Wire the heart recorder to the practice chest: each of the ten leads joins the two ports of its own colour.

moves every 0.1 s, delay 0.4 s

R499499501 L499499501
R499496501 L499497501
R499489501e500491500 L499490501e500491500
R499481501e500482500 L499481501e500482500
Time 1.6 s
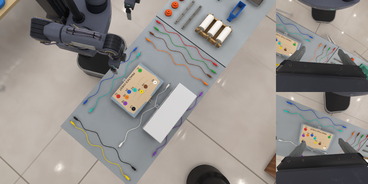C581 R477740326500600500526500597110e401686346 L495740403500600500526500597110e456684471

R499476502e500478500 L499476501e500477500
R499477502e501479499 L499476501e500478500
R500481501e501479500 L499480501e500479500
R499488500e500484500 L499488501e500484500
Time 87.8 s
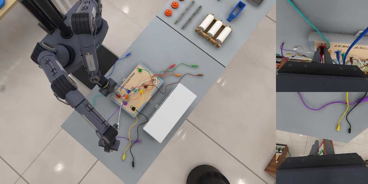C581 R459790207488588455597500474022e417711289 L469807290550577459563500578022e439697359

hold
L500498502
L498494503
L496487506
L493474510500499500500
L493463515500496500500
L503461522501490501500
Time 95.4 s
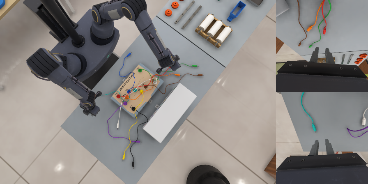C581 R424800264482594470585499448022e413675307 L563789343540588525446501584022e498690374

hold
hold
hold
hold
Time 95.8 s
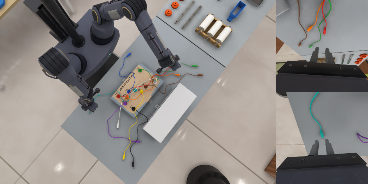C581 R421807268482594471584500446022e420678308 L563790343540588525447500584022e498690374

hold
R499500500
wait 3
R499503500500496500500
R498507499500492500500
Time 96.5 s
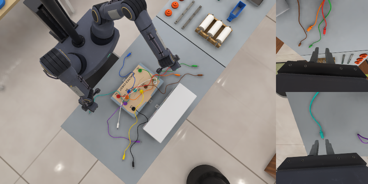C581 R421807268482594471584500446022e421678307 L563790343540588525446501584022e498690374

R498511498500490500500
R498515498500490500500
R498518500
R499519501
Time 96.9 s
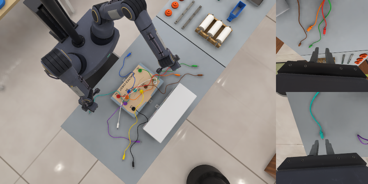C581 R421809267483594470587500451022e423679307 L563790343540588525446501584022e498690374

R499514501
R499508500
R499503500
hold
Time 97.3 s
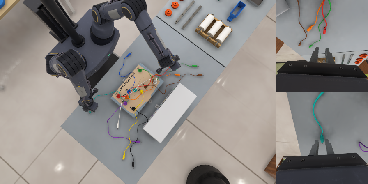C581 R421816267486594469591500459022e437687309 L563790343540588525447501584022e498690374

hold
R499500501500499500478
hold
hold
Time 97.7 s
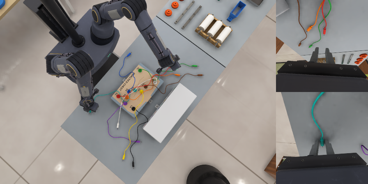C581 R421819267486594469591500459022e441690309 L563790343540588525447501584022e498690374

hold
hold
hold
hold
hold
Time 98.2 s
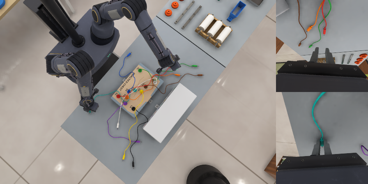C581 R421819267486594469591500460011e442690310 L563790343540588525446501584022e498690374

R500493500 L499504502
R500485500 L499510503
R504473501500497499500 L498520505500499500500
R509462503499493500500e432462496 L497528505
R517454504499488500500e419464497 L498531505500499500500
R523453505500485500500e424475498 L498528503
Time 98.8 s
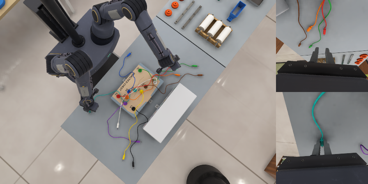C581 R421817266486594469592500460011e440689309 L563791344540588525446501584022e498690374

R531454507500484500500 L499521501
R537458507500483500500 L499511500
R543464508500482501500 L500504501
R547471510500482501500 L500501501
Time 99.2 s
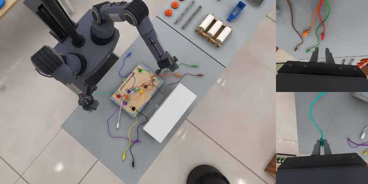C581 R426801267491594467596499471011e414675308 L563802345540588526445500584022e500694370

R551479511500483500500
R554485511500483499500
R554491510500483499500
R555495510500482500500
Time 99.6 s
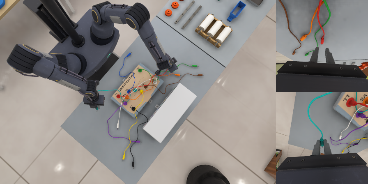C581 R442785270498594466600500496011e394671309 L563807345540588526445500584022e502697367

R556498511500482500500
R555499511500483499500
R555499511500483499500
R554500510500483499500
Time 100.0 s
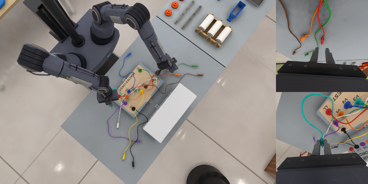C581 R465779274507594467598500521011e402672310 L563807345540588525445500584022e502697367

R555500510500482500500
R554500509500483500500
R554501510500483499500
R553505510500483499500
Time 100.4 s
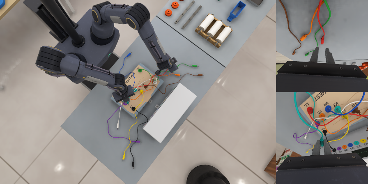C581 R492779279516594470588500548011e421677309 L563807345540588525445500584022e502697367

R548513508500485499500
R541522505500487499500
R528529503500491499500
R515530501500495500500
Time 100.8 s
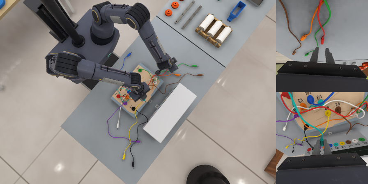C581 R513780282522594474575501566011e431683307 L563807345540588525445500584022e502697367

R506523500
R501513499
R499506499
hold
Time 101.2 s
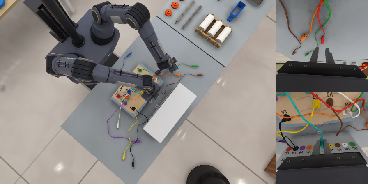C581 R529791284525594479563501578011e446696304 L563807345540588525445500584022e501697367

hold
hold
hold
hold
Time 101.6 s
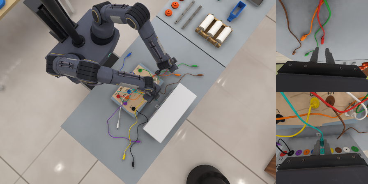C581 R529795284526594479563500578011e448698304 L563807345540588525445500584022e501697367

R498498500
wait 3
R502500497 L499507500
R506500494500500499500 L499516500500499501500
R508500491 L499522500
R508499491 L499522500500500500500
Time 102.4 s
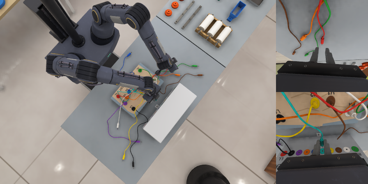C581 R529795284526594479563501578011e447698304 L563807345540588525445500584022e502697367

R507499492 L499517501
R506499494 L499510501500500500478
R506499495 L499503500
R506499495
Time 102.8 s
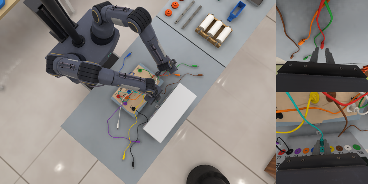C581 R532795281526594479563500578011e449700302 L563814345539589526445500583022e503700365

R507499494
R508499493
R509499492
R510499491
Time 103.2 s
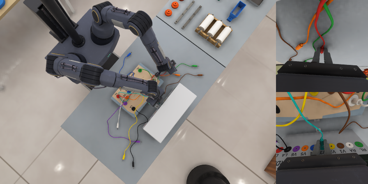C581 R535795278526594479563500578011e451704301 L563818345539588526445500583011e504704362

R509499492
R507499494
R502499497
R498499501
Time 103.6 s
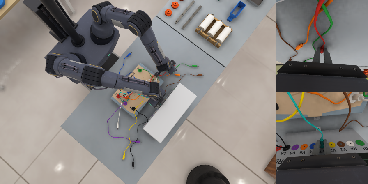C581 R536795277524595480563500578011e452706300 L563818345539588526445500583011e504704362

R497499502
hold
hold
hold
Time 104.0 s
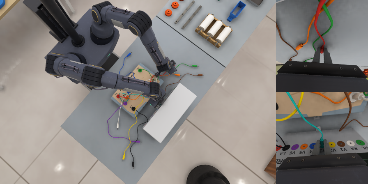C581 R536795277525595480563500578011e452706300 L563818345539588526445500583011e504704362

hold
L498499501
hold
L498499501
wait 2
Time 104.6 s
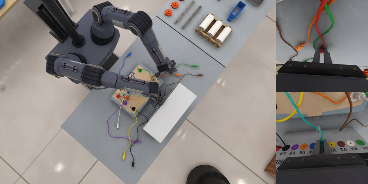C581 R537795277526594479563500578011e451704301 L563818345539588526445500583011e504704362

hold
R499499500500500500500
hold
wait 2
R498499501500500500511
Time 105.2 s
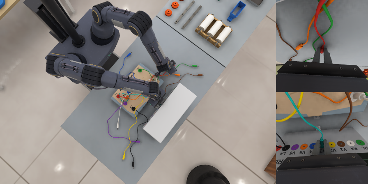C581 R537795277527594478563500578011e451704301 L563818345539588526445500583011e504703362

hold
hold
hold
R499499500
hold
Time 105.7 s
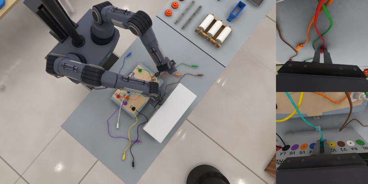C581 R536795277526594479563500578011e451704301 L563818345539588526445500583011e504703362

L499497500
L499491500
L497481499500501500500
L494468496500503500500
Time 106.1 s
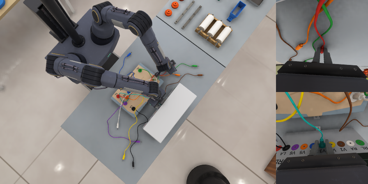C581 R536795277526594479563500578022e451705300 L563818345539588526445500583011e504703362

R498496501 L490458492500506500500
R495491503 L484452486500509499500
R492483504 L479451482500510500500
R487473501500502500500 L477452479501511500500
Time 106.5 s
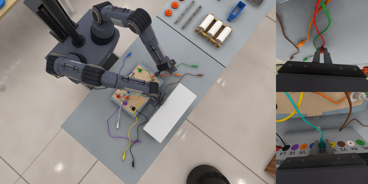C581 R537795277526594479563500578022e451705300 L562811345539589525446500584011e502699365

R481469493500505500500 L476454478501512500500
R473476481500509500500 L475454477500512500500
R467486469500513500500 L474454477500511500500
R463495462500515500500 L474455477500511500500
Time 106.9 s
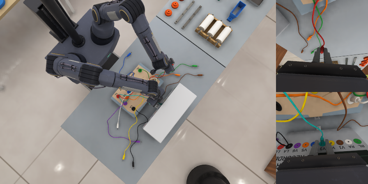C581 R534789278526594478564500577022e448700301 L554791338543588519459500591011e493687373

R461499460501516500500 L474455476500512500500
R459500460501517500500 L475455477500512500500
R460500461500517500500 L475456477500511500500
R459501459499517500500 L474454476500512500500
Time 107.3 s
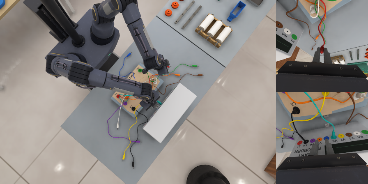C581 R521782267522594474576500565022e439692299 L544772328545588512476500597011e485680380

R461502459500516500500 L475457476500512500500
R463503456500517500500 L474458474500512499500
R466505455500517500500 L472463470500512499500
R470508453500517500500 L471473465500512500500e497503486
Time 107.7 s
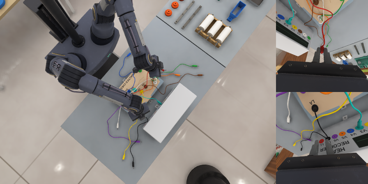C581 R506782252517594471588499547022e433689296 L535755319547588505490500600011e481676385

R475511452500516500500 L473488461500511500500
R480513451500516500500 L476505457500511500500
R483515451499517500500 L478519457500512500500
R486516450499517500500 L481530459499513500500
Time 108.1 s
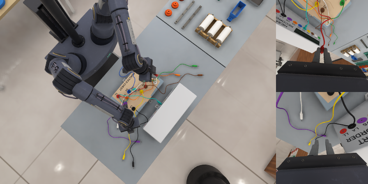C581 R491784233509594468597499525022e429689291 L523739307547588496508500600011e477675385

R489519452500516500500 L484535461499513500500
R490522454500515500500 L485538462499512500500
R491525461499514500500 L486538463499512500500
R493528471499512500500 L486539462499512500500
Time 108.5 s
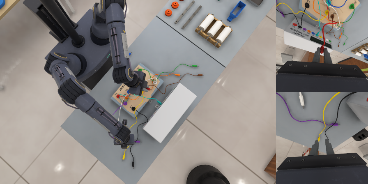C581 R483791212501594466600499500022e432697282 L513743289546588489525499597011e476678374

R497526484499508500500 L487539463500512500500
R499517494 L488540465500512500500
R500509500 L490542468499512500500
L493543473499510500500
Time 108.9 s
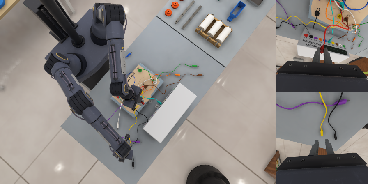C581 R479801193493594467598500479022e436714271 L507759272543588480542500591011e476685361

L497544478499508500500
L502540485499505500500
L504533492499503500500e507522486
L503521497e506515492
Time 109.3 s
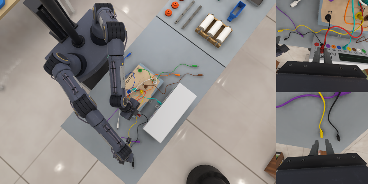C581 R478808190492594467597499474022e439723268 L502779256538588473558499581011e476700345

L501510500e503509495
hold
R499499501 L500500502
hold
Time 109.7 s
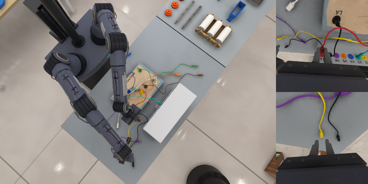C581 R478808190492594467597499474022e439723268 L503794251537588470562500578011e478708339

hold
hold
hold
R501498503 L501499502
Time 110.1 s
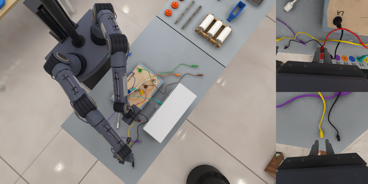C581 R478808190492594467597499474022e439723268 L503795251537588470562500578011e478709339

hold
L501499502
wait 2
R499507501 L503499499
R499515501 L507499497
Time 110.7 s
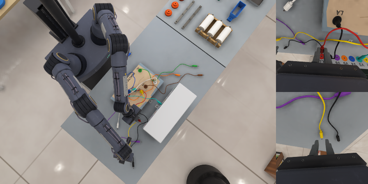C581 R479808191492594467597499474022e439723268 L503795251537588470562500578011e478709339

R499521502 L509500496500501499500
R499521502 L508499496
R499515501 L507499496
R499508501500500500478 L507499496
R500502502 L507499496
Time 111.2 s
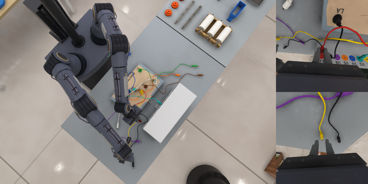C581 R478812191492594467597499474022e440726267 L505795249537588470562500578011e479711338

L507498495
L508499494
R500499501 L508499494
L510499493
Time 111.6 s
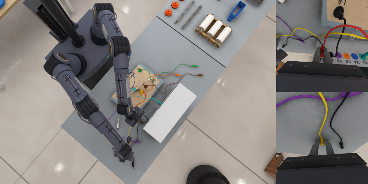C581 R478818191492594467597500474022e440729267 L508795247537588470563499578011e480713337

L512499492
L509499493
L509499494
L504499497
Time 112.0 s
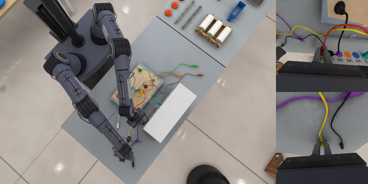C581 R478818191492594467597499474011e440729267 L510795246537588471563499578011e481716336

L500499501
L499499502
hold
R499499501500500500500
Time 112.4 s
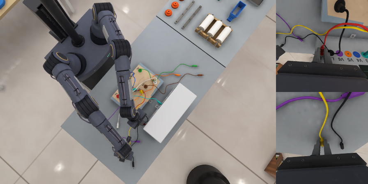C581 R478818191492594467597499474011e440729266 L511795246536589472563499578011e481717336

L499498501
hold
R500499502
hold
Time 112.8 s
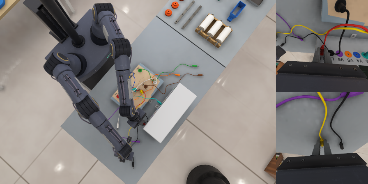C581 R478819191492594467597500474011e440729266 L511795246537588470563500578011e481715336

L499498501499500500511
hold
hold
hold
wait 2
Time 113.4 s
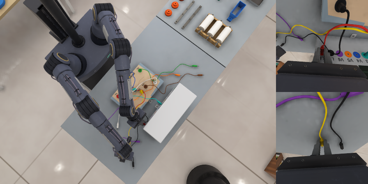C581 R478819191491594467597500474011e440729267 L511795246537588470563500578011e481715336

hold
hold
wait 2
R499496501 L499497503
R499490502 L496492505
